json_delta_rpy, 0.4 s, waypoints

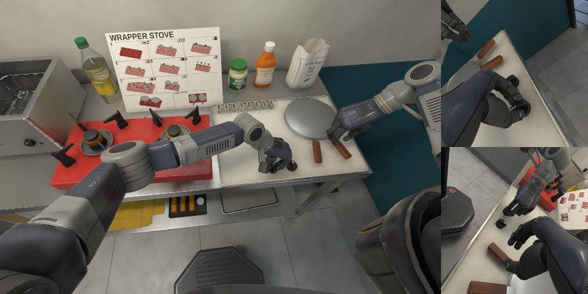R 425 -436 134, 0 0 -100, 2 100 0, 23, tips 15 28 124, 24 66 125, 6 66 125, -10 40 66, -21 39 60. L 406 -237 32, 0 0 -100, 2 100 0, 14, tips 15 -32 126, 24 -60 126, 6 -60 126, -10 -40 66, -21 -39 59. Base. Head -7 57. Camera 103 -11 666, 53 -6 -84, -12 -99 0

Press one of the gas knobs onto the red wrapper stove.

{"right": {"position": {"x": 0.1, "y": 0.0, "z": -0.1}, "grip": 0.25, "thumb": {"thumb_x": 0.1, "thumb_y": -0.2, "thumb_z": 0.0}, "index": {"index_x": 0.0, "index_y": 0.1, "index_z": 0.0}, "middle": {"middle_x": 0.0, "middle_y": 0.1, "middle_z": 0.0}, "ring": {"ring_x": -0.1, "ring_y": -0.1, "ring_z": 0.0}, "little": {"little_x": 0.3, "little_y": 0.1, "little_z": 0.1}}, "left": {"position": {"x": -0.7, "y": 0.3, "z": -0.9}, "rotation": {"roll": 0.6, "pitch": 0.0, "yaw": 0.0}, "grip": 0.00, "thumb": {"thumb_x": 0.9, "thumb_y": -13.3, "thumb_z": -4.5}, "index": {"index_x": -1.0, "index_y": 5.7, "index_z": -2.4}, "middle": {"middle_x": 0.0, "middle_y": 4.1, "middle_z": -2.2}, "ring": {"ring_x": 0.0, "ring_y": 0.0, "ring_z": -3.0}, "little": {"little_x": 0.5, "little_y": 0.0, "little_z": -2.5}}, "base": {"forward": 0.0, "left": 0.1, "turn_left": 0.0}}
